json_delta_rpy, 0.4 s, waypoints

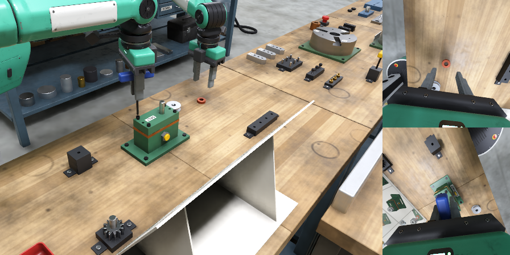R 568 106 173, 0 0 -100, -82 57 0, 17. L 604 419 82, 0 0 -100, 97 -24 0, 50. Camera 985 -468 580, -34 74 -58, 88 46 7

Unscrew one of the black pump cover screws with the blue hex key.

{"right": {"position": {"x": 1.0, "y": 0.2, "z": -0.1}, "rotation": {"roll": -0.1, "pitch": 0.1, "yaw": -50.7}, "grip": 0.00}, "left": {"position": {"x": 0.1, "y": -0.1, "z": -0.1}, "rotation": {"roll": 0.1, "pitch": 0.0, "yaw": 0.0}}}
